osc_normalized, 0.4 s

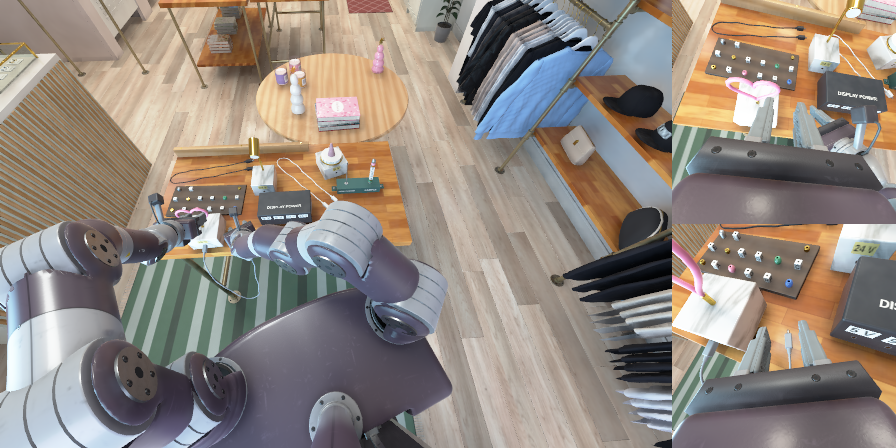R 563 111 869, 76 12 -64, 16 -99 0, 41. L 545 196 1015, 70 -26 -67, -35 -94 0, 30. Base. Camera 5 -25 1666, 47 -21 -86, -40 -92 0

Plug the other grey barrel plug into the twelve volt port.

[-0.001, 0.002, -0.106, -0.002, 0.002, -0.081, 0.31, 0.000, 0.000, 0.000, 0.000, 0.000, 0.000, 0.36, 0.000, 0.000, 0.000]
